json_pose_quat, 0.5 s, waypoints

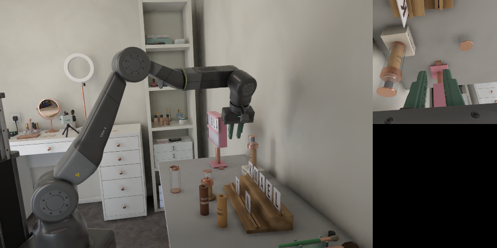R 579 376 210, -12 44 -89, -96 -26 0, 22. Base. Camera 552 -657 457, -15 97 -19, 99 14 -5
{"arm": {"position": [0.579, 0.376, 0.210], "rotation": [0.141, -0.773, 0.590, 0.185], "gripper": 0.022}, "base": [0.000, 0.000, 0.000]}

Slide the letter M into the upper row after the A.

{"arm": {"position": [0.659, 0.244, 0.138], "rotation": [0.146, -0.757, 0.610, 0.181]}}
